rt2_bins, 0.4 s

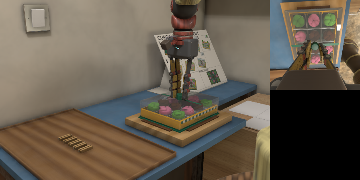R 327 -691 112, 0 1 -100, -91 41 0, 24. Camera 125 243 393, 35 -89 -28, -93 -36 0

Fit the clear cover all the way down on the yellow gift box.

0 128 128 128 128 128 128 182
